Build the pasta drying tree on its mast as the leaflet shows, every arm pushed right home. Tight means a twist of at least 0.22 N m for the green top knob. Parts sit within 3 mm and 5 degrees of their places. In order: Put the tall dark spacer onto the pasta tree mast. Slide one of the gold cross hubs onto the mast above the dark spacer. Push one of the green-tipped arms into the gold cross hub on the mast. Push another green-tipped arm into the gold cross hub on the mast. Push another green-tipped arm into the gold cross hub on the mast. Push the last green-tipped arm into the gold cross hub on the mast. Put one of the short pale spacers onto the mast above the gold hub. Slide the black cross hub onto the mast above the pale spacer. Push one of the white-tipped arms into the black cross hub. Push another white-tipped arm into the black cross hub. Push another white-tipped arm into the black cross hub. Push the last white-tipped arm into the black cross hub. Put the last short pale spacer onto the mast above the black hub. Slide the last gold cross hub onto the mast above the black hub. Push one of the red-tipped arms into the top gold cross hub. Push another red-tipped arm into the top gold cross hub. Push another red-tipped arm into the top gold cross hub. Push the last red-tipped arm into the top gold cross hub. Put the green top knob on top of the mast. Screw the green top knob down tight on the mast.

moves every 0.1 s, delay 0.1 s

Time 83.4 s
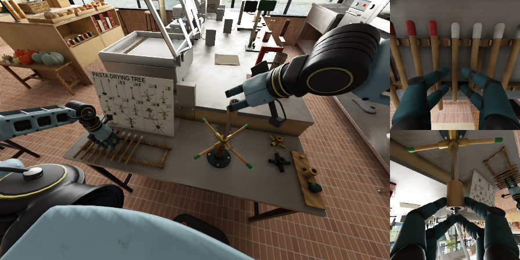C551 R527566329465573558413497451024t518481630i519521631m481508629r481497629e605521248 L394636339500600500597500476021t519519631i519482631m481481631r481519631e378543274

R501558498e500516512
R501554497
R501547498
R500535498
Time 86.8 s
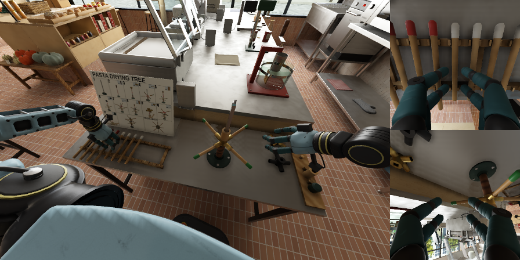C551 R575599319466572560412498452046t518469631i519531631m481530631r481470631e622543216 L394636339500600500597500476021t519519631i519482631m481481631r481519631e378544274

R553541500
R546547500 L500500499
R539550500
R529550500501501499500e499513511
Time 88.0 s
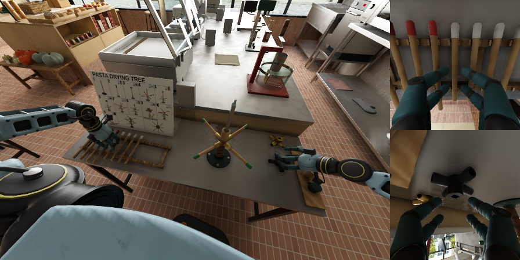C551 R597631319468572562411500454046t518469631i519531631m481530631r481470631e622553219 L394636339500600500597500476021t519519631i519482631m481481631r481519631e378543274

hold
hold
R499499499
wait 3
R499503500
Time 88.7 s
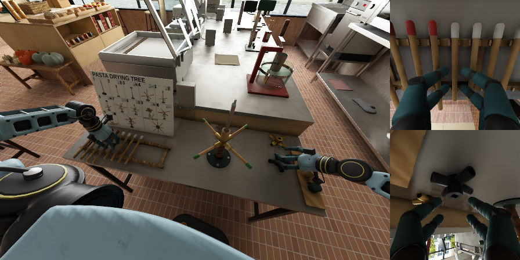C551 R597631319468572562411500454046t518469631i519531631m481530631r481470631e622553219 L394636339500600500597500476021t519519631i519482631m481481631r481519631e378543274

R499507500t500505500i500495500m500495500r500505500
R500510500
R501510499t500505500i500495500
R500508499t500506500i500495500m500496500r500504500
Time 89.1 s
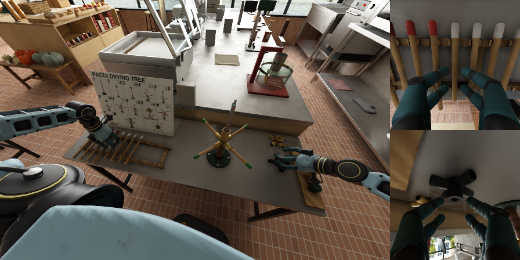C551 R597634319468572562411500454037t518474631i519527631m481526631r481474631e622555220 L394636339500600500597500476021t519519631i519482631m481481631r481519631e378543274

Rt500506500i500495500m500496500r500504500
Rt500506500i500495500m500496500r500504500
R500499499t500500499i500495500m500496500r500504500
Ri500501500m500496500r500504500
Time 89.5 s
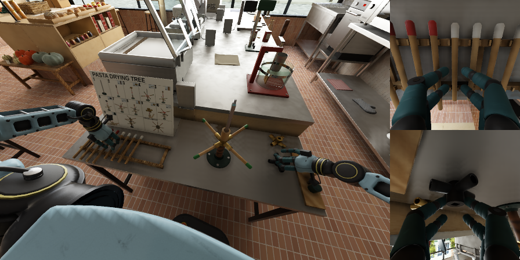C551 R596635319468572562411500454029t518478632i519523631m481522631r481478631e622555221 L394636339500600500597500476021t519519631i519482631m481481631r481519631e378543274

Ri500500499m500496500r500504500
Rm500496500r500504500
Rt500499500m500496500r500504500
Rm500496500r500504500
Ri500501500m500499500r500504500
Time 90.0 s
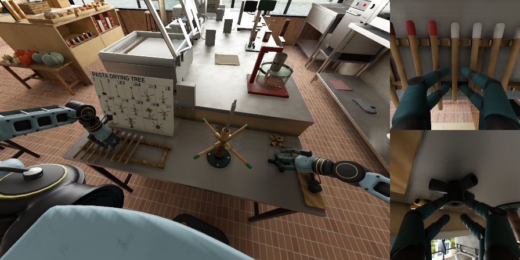C551 R596635319468572562411500454031t518476631i519523631m481516631r481484631e622555221 L394636339500600500597500476021t519519631i519482631m481481631r481519631e378543274

Rt500503500i500495500m500496499r500504499
Rt500510498i500485496m500487495r500512495
Rt500516495i500477492m500479490r500520490
Ri500477490m500481490r500519490
Rt500516494i500476490m500486493r500514493
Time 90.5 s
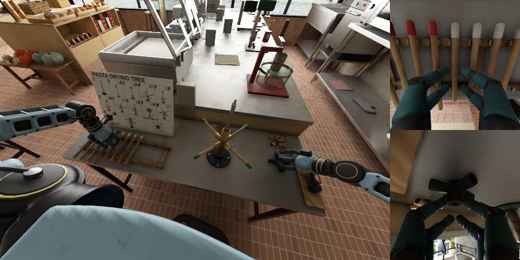C551 R596635319468572562411500454026t518479630i519521631m481506627r481494627e622555221 L394636339500600500597500476021t519519631i519482631m481481631r481519631e378543274

hold
hold
R500498499
R500493499
R500484499
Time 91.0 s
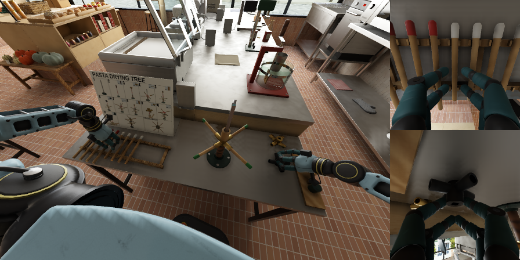C551 R596634319468572562411500454025t518479630i519521630m481505627r481494627e622555220 L394636339500600500597500476021t519519631i519482631m481481631r481519631e378543274

R499470499
R497456499
R493444500
R489437500500501500500
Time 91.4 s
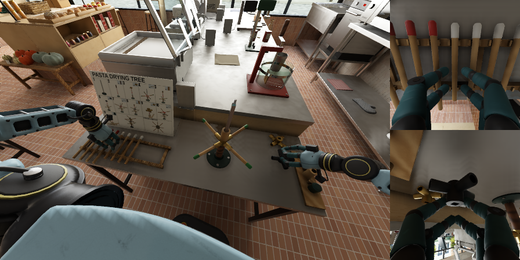C551 R596621319468572562411500454025t518479630i519521630m481505627r481494627e622551216 L394636339500600500597500476021t519519631i519482631m481481631r481519631e378543274

R486433501
R485432501500501500500
R485431501500501500500
R484431501500501500500
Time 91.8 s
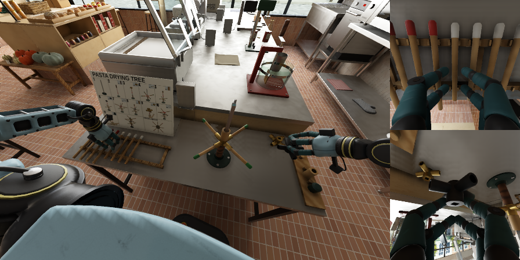C551 R591598320470572562410500456025t518479630i519521630m481505627r481494627e622546211 L394636339500600500597500476021t519519631i519482631m481481631r481519631e378544274

R484431501500501500500e498482502
R482432501500501501500e497479507
R478433502500501501500
R473436502500501501500
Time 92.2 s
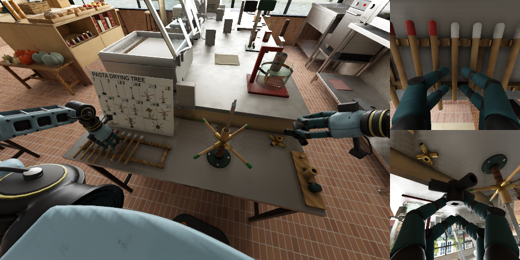C551 R585574321471572563409500458025t518479630i519521630m481505627r481494627e621540213 L394636339500600500597500476021t519519631i519482631m481481631r481519631e378543274

R465440504500501500500
R458446504500501500500
R450453505501502500500e487467526
R444461506e484465528
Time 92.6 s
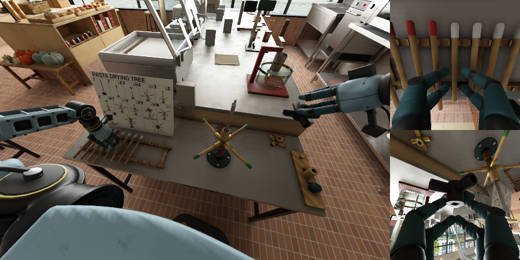C551 R571555323472572563409500459025t518479630i519521630m481505627r481494627e618530220 L394636339500600500597500476021t519519631i519482631m481481631r481519631e378543274

R439470506e479464531
R436476507500501500500
R434481507
R434483507500501501500e468468534
